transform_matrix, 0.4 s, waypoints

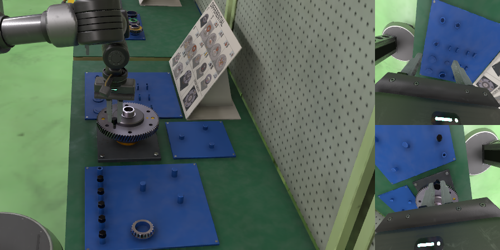R 464 -171 176, 0 -1 -100, -99 13 0, 16. L 431 300 161, 0 0 -100, 100 4 0, 75. Base. Camera 396 -1419 987, 19 81 -55, 98 -17 9
right matrix: -0.132 -0.991 -0.001 0.464 -0.991 0.132 -0.006 -0.171 0.006 0.000 -1.000 0.176; gripper: 0.016
left matrix: -0.043 0.999 -0.002 0.431 0.999 0.043 0.000 0.300 0.000 -0.002 -1.000 0.161; gripper: 0.075
base: 0.000 0.000 0.000

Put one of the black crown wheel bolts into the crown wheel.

right matrix: 0.446 -0.895 0.006 0.493 -0.895 -0.446 0.000 -0.142 0.003 -0.005 -1.000 0.175; gripper: 0.000
left matrix: -0.043 0.999 -0.002 0.431 0.999 0.043 -0.001 0.300 0.000 -0.002 -1.000 0.161
